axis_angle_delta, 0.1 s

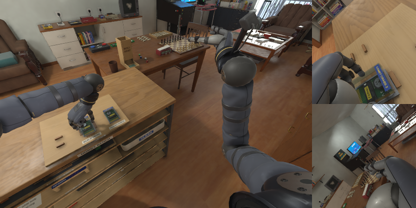R 553 -337 389, 95 32 -1, 32 -94 10, 96, tips 15 -12 123, 21 106 124, 4 106 125, -13 107 122, -28 104 102. L 573 181 47, 0 0 -100, 33 -94 0, 33, tips 15 -15 124, 15 -83 125, 6 -45 63, -10 -42 56, -22 -42 51. Base. Camera 128 -25 531, 68 -22 -70, -30 -95 0

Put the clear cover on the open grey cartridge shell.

right position: 0.0 0.0 0.0
left position: 0.0 0.0 -0.1; rotation: -0.11 0.10 0.99 0.2; gripper: 1.8; thumb: 0.0 -1.8 -0.3; index: 0.2 1.8 -0.2; middle: 0.0 0.0 0.0; ring: 0.0 0.0 0.0; little: 0.1 0.1 0.1
base: 0.0 0.0 0.0
